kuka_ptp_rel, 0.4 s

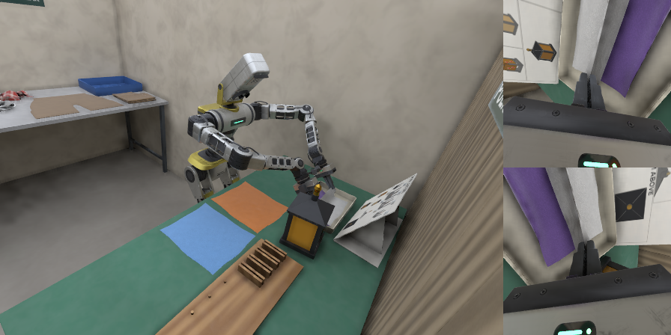R joints 84 8 -99 71 -135 63 -13, 625 9 892, 67 2 -74, 74 1 67, 2. L joints 101 38 -123 91 -129 44 -11, 622 216 893, 68 1 -73, -73 -1 -68, 2. Torso joints 383. Base. Camera 915 -967 1596, -50 71 -50, 77 63 13

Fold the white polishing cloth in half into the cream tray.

R: PTP_REL {A1 -1.49, A2 0.52, A3 -0.21, A4 2.19, A5 2.25, A6 1.76, A7 0.13}
R: GRIP(3.9)
L: PTP_REL {A1 -0.93, A2 0.57, A3 -0.72, A4 1.90, A5 3.23, A6 1.13, A7 -1.51}
L: GRIP(0.0)
